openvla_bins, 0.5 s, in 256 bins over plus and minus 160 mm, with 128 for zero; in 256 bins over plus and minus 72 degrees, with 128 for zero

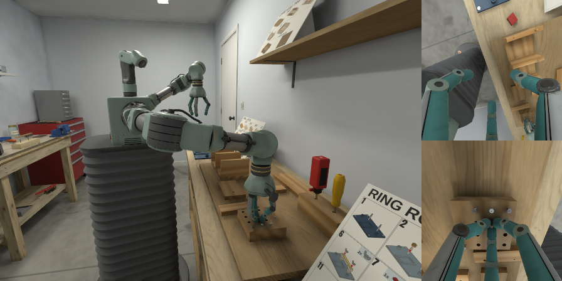R 152 245 658, 0 98 22, -94 -7 32, 5, tips 0 -11 148, 10 5 148, -8 5 148. L -72 -156 1171, 1 97 22, 93 -9 36, 76, tips 0 46 147, 39 -23 147, -40 -23 146. Base. Camera 462, -1 -97 -22

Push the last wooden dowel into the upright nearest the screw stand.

128 116 125 128 128 128 0 128 129 127 128 128 127 129 128 128 128 128 128 128 128 128 135 128 128 128 128 128 128 128 128 128 128 128 128
